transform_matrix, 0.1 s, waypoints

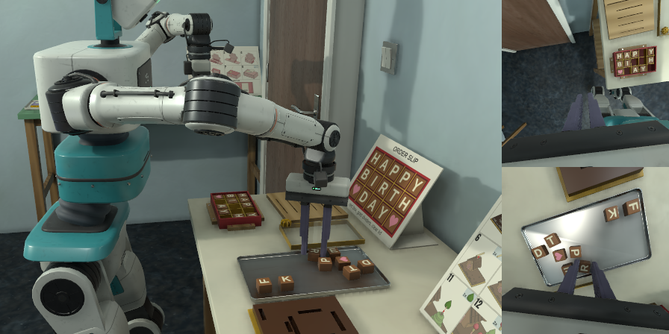R 527 -217 32, 0 0 -100, -96 28 0, 30. L 260 260 218, 0 0 -100, 16 -99 0, 14. Base. Camera 335 -1200 562, 5 94 -33, 100 -5 2
right matrix: -0.283 -0.959 0.001 0.527 -0.959 0.283 0.002 -0.217 -0.002 -0.001 -1.000 0.032; gripper: 0.030
left matrix: 0.987 0.159 0.002 0.260 0.159 -0.987 0.001 0.260 0.002 -0.001 -1.000 0.218; gripper: 0.014
base: 0.000 0.000 0.000

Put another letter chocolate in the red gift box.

right matrix: -0.278 -0.961 -0.003 0.527 -0.961 0.278 0.000 -0.217 0.001 0.003 -1.000 0.032; gripper: 0.023
left matrix: 0.989 0.151 0.003 0.260 0.151 -0.989 0.001 0.259 0.003 -0.001 -1.000 0.218
